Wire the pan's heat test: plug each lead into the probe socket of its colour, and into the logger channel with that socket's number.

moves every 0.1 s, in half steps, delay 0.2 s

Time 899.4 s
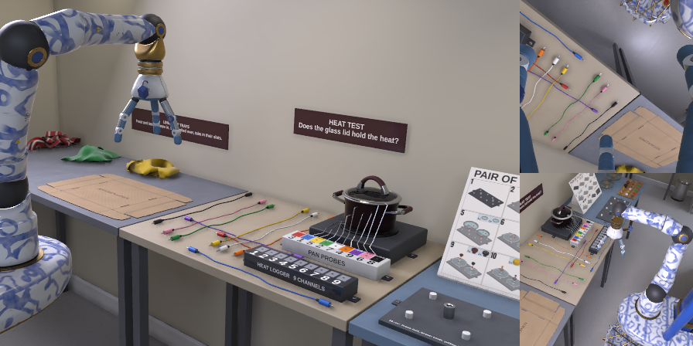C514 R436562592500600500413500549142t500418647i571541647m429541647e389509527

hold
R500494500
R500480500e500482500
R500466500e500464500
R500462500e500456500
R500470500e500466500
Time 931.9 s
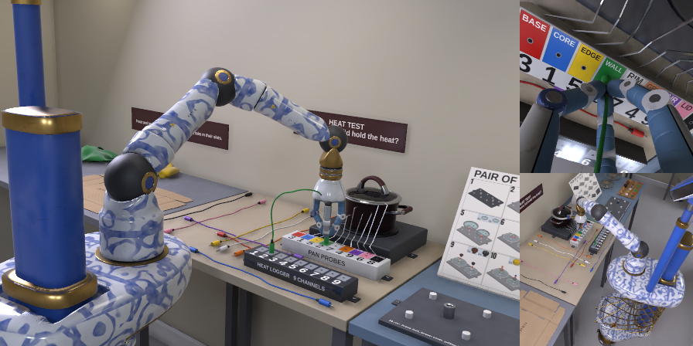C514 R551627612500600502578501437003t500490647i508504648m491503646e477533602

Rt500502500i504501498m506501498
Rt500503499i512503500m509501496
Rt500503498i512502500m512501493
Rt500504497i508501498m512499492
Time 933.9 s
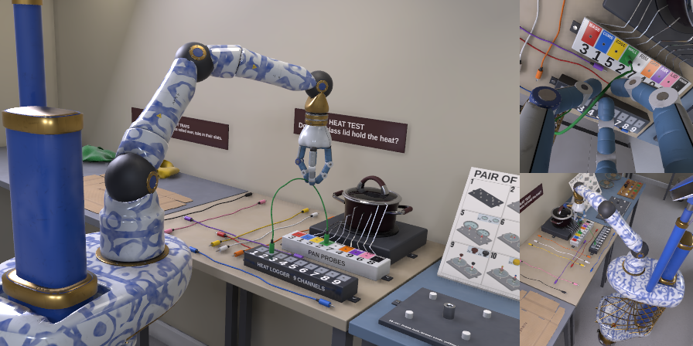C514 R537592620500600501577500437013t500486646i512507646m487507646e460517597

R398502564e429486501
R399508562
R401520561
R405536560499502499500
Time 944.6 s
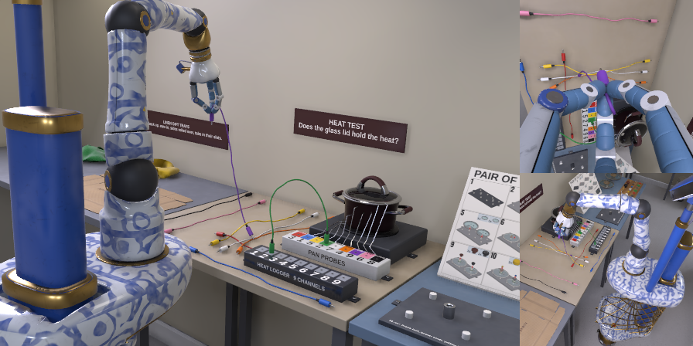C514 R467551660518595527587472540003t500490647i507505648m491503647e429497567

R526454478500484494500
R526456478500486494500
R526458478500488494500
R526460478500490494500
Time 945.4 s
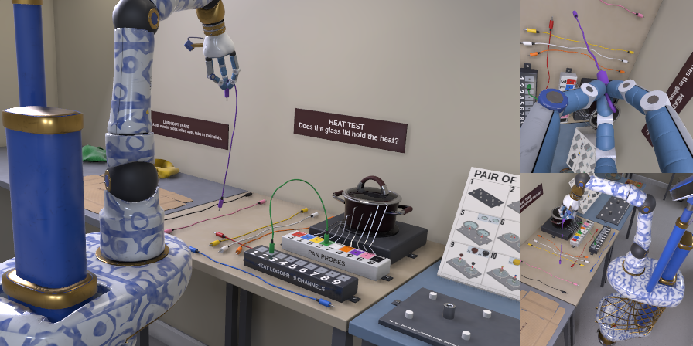C514 R478533651520593532574465557003t500490647i507505648m491503647e436495557

hold
hold
R500500500
hold
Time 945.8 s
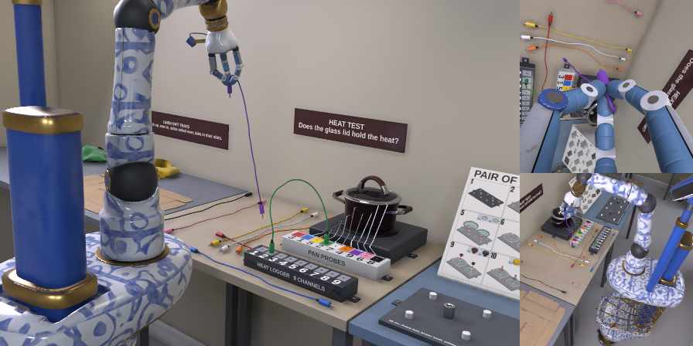C514 R479531649520592532572464559003t500490647i507505648m491503647e437494556

hold
hold
hold
hold
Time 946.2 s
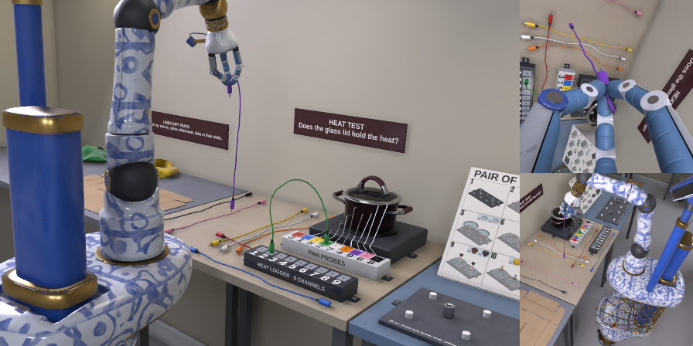C514 R479531649520592532572464559003t500490647i507505648m491503647e437494556

hold
hold
hold
hold
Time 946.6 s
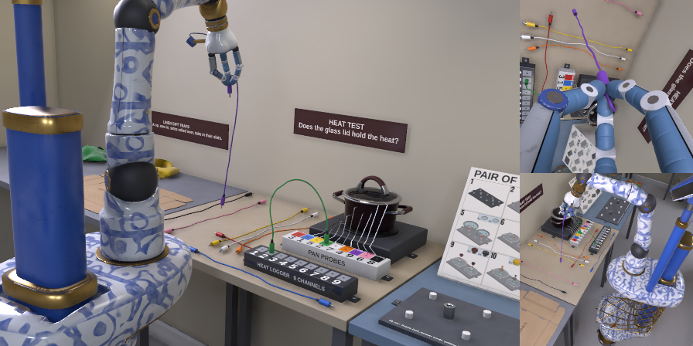C514 R479531649520592532573464559003t500490647i507505648m491503647e437494557

hold
hold
hold
hold
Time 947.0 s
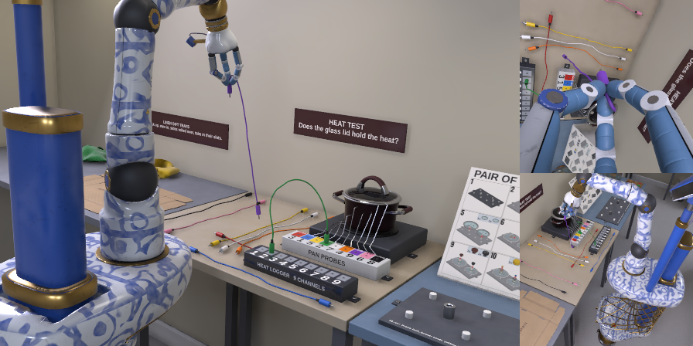C514 R479531649520592532573464559003t500490647i507505648m491503647e437494557

hold
hold
hold
hold
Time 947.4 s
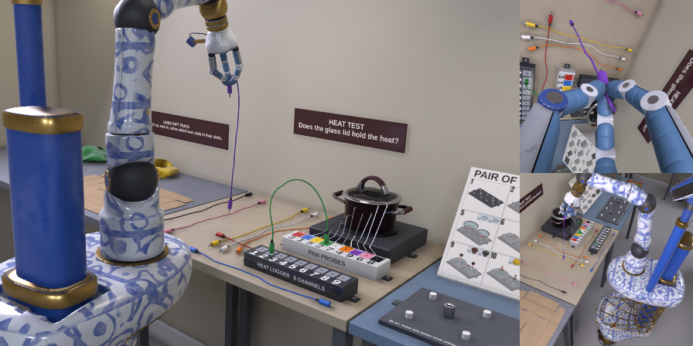C514 R479531649520592532573464559003t500490647i507505648m491503647e437494557

hold
hold
hold
hold
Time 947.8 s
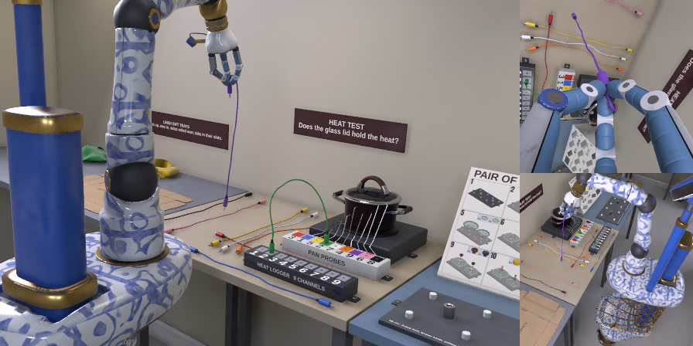C514 R479531649520592532573464559003t500490647i507505648m491503647e437494557

hold
hold
hold
hold
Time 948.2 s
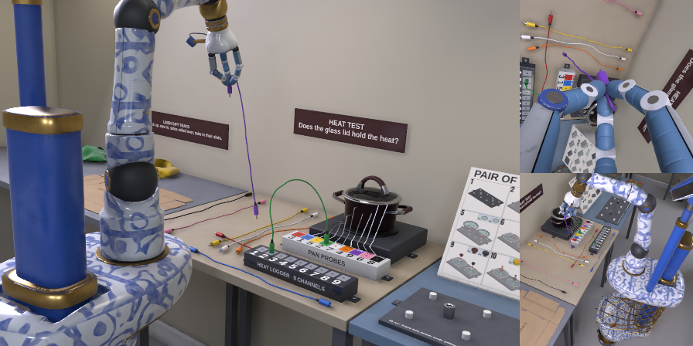C514 R479531649520592532573464559003t500490647i507505648m491503647e437494557

hold
hold
hold
hold
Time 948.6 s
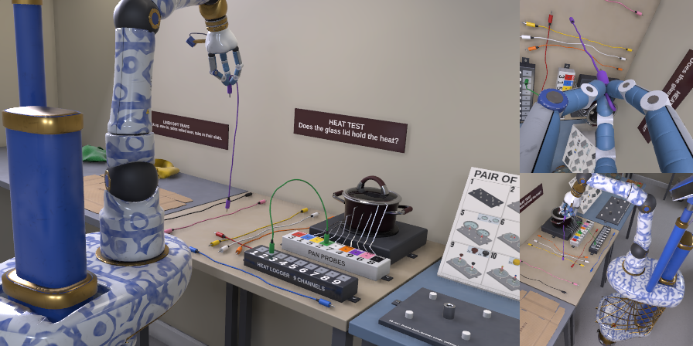C514 R479531649520592532573464559003t500490647i507505648m491503647e437494557

hold
hold
hold
hold
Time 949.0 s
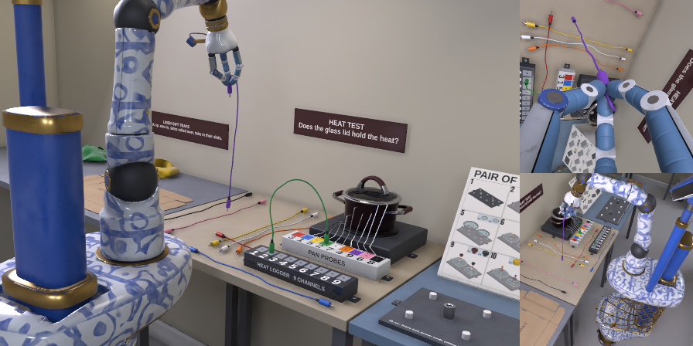C514 R479531649520592532573464559003t500490647i507505648m491503647e437494557

hold
hold
hold
hold
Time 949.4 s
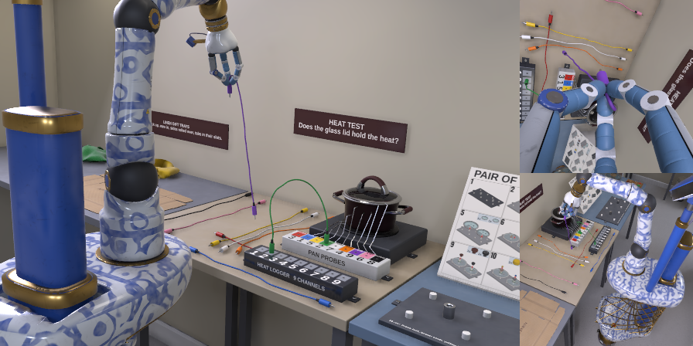C514 R479531649520592532573464559003t500490647i507505648m491503647e437494557

hold
hold
hold
hold
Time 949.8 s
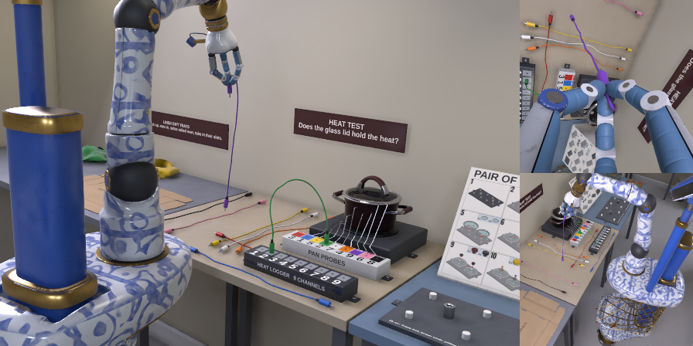C514 R479531649520592532573464559003t500490647i507505648m491503647e437494557

hold
hold
hold
hold
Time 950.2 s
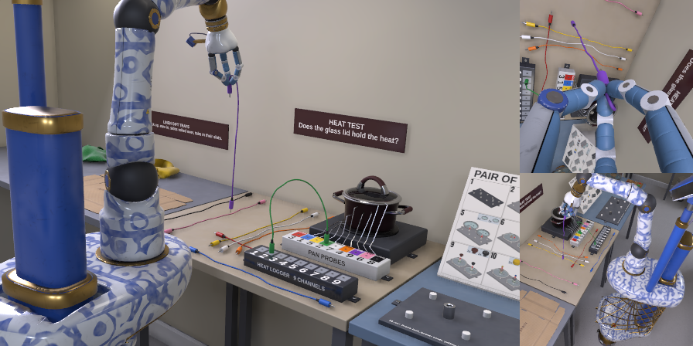C514 R479531649520592532573464559003t500490647i507505648m491503647e437494557

hold
hold
hold
hold
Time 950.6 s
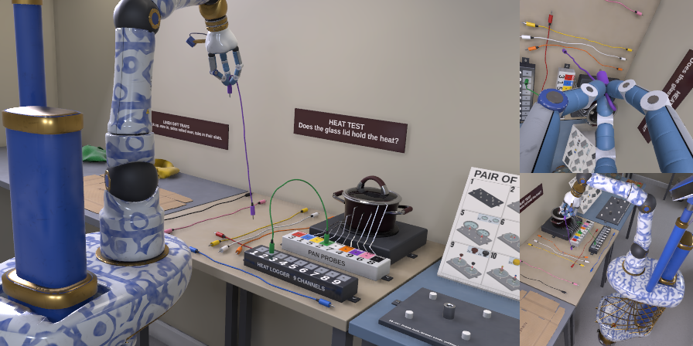C514 R479531649520592532573464559003t500490647i507505648m491503647e437494557

hold
hold
hold
hold
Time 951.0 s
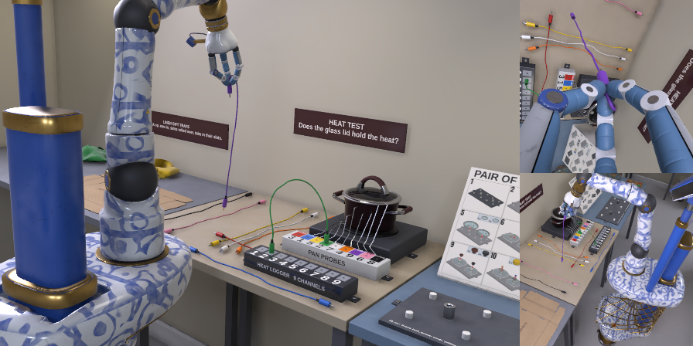C514 R479531649520592532573464559003t500490647i507505648m491503647e437494557

hold
hold
hold
hold
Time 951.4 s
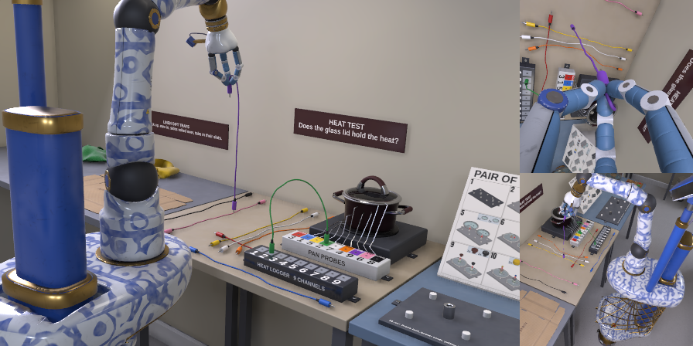C514 R479531649520592532573464559003t500490647i507505648m491503647e437494557

hold
hold
hold
hold
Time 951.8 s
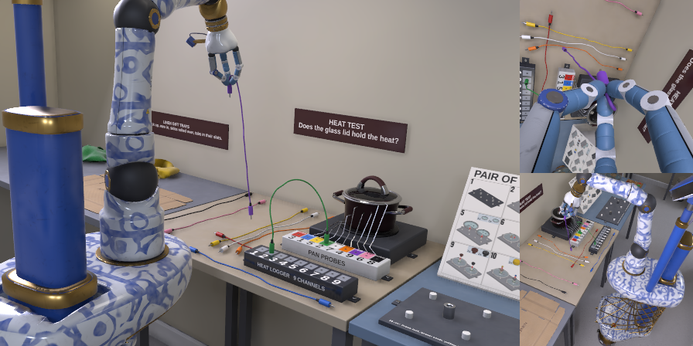C514 R479531649520592532573464559003t500490647i507505648m491503647e437494557

hold
hold
hold
hold
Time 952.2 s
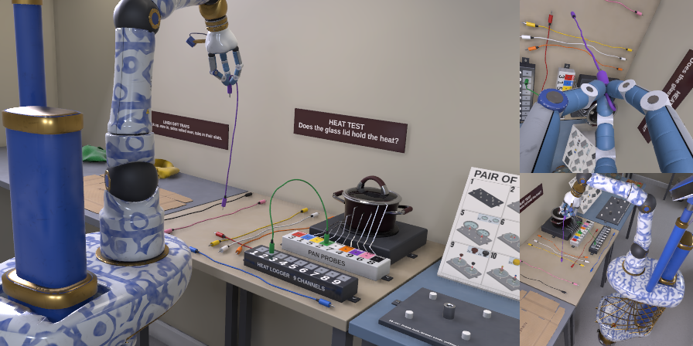C514 R479531649520592532573464559003t500490647i507505648m491503647e437494557

hold
hold
hold
hold
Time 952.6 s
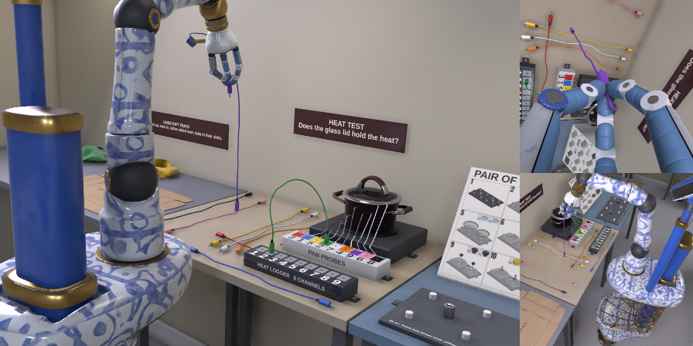C514 R479531649520592532573464559003t500490647i507505648m491503647e437494557

hold
hold
hold
hold
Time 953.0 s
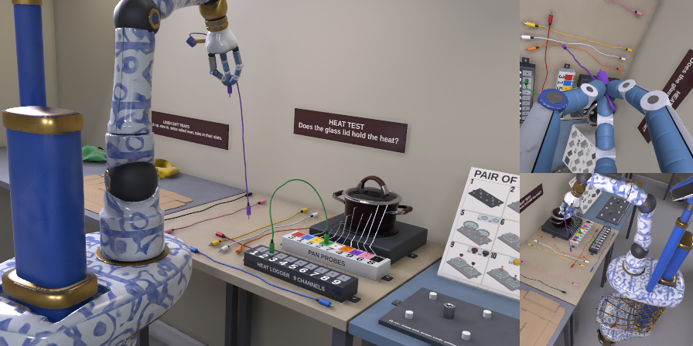C514 R479531649520592532573464559003t500490647i507505648m491503647e437494557

hold
hold
hold
hold
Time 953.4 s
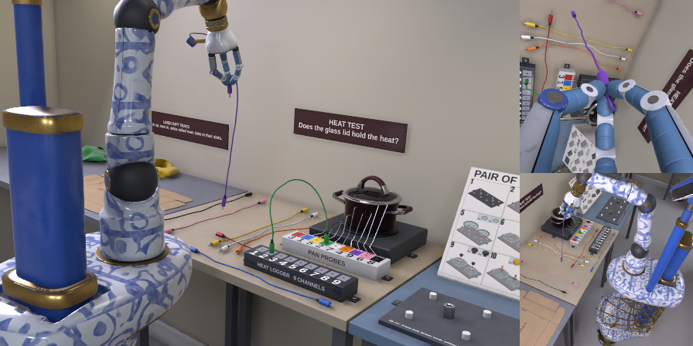C514 R479531649520592532573464559003t500490647i507505648m491503647e437494557

hold
hold
hold
hold
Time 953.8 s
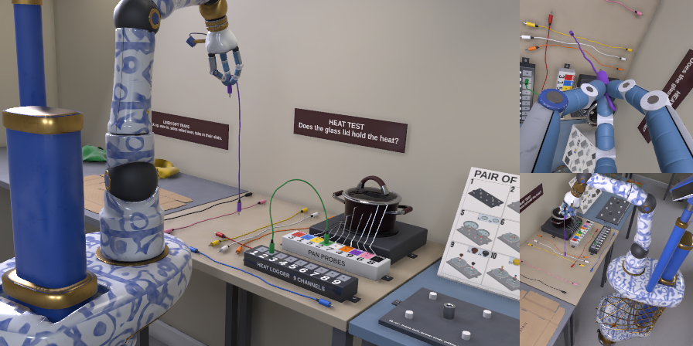C514 R479531649520592532573464559003t500490647i507505648m491503647e437494557

hold
hold
hold
hold
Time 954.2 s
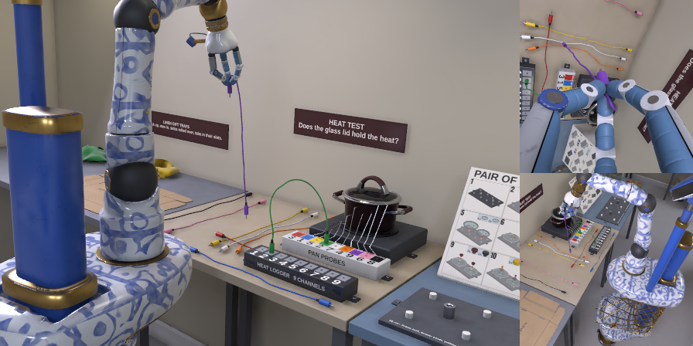C514 R479531649520592532573464559003t500490647i507505648m491503647e437494557

hold
hold
hold
hold
